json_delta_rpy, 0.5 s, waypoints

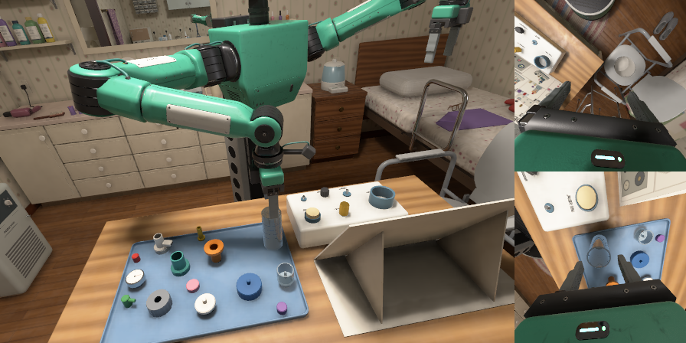R 516 -369 151, 0 0 -100, 87 -50 0, 66. L 597 212 414, 0 0 -100, 0 100 0, 110. Base. Camera 928 -697 579, -69 49 -53, 62 78 -8

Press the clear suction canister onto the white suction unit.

{"right": {"position": {"x": -2.9, "y": 0.9, "z": -49.1}, "rotation": {"roll": 0.0, "pitch": -0.1, "yaw": 0.0}}, "left": {"position": {"x": 0.0, "y": 0.1, "z": 0.0}, "rotation": {"roll": 0.0, "pitch": -0.1, "yaw": 0.0}}}
